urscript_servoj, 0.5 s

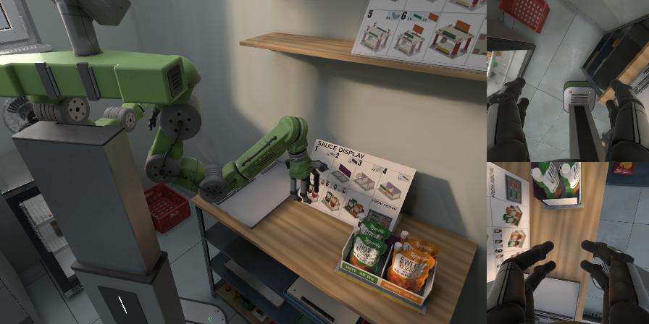R joints 70 -28 70 87 109 155 -116, 197 -560 272, 1 -25 -97, -92 37 -11, 42, tips 18 -29 147, 18 29 147, -18 29 147, -18 -29 147. L joints -3 21 61 28 124 142 -143, 612 173 275, 0 0 -100, 0 -100 0, 126, tips 18 74 147, 18 -74 147, -18 -74 147, -18 74 147. Torso joints 834. Base. Camera -625 -560 931, 81 22 -54, 23 -97 -5
servoj([1.2141, -0.4814, 1.2147, 1.5265, 1.8995, 2.7129, -2.0231]) # right
rq_move(171) # right
set_thumb([0.018, -0.029, 0.147]) # right
set_index([0.018, 0.029, 0.147]) # right
set_middle([-0.018, 0.029, 0.147]) # right
set_ring([-0.018, -0.029, 0.147]) # right
servoj([-0.0453, 0.3672, 1.0718, 0.4811, 2.1718, 2.4809, -2.4951]) # left
rq_move(0) # left
set_thumb([0.018, 0.074, 0.147]) # left
set_index([0.018, -0.074, 0.147]) # left
set_middle([-0.018, -0.074, 0.147]) # left
set_ring([-0.018, 0.074, 0.147]) # left
set_torso([0.834])
set_base([0.000, 0.000, 0.0000])

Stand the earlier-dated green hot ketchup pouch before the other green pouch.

halt
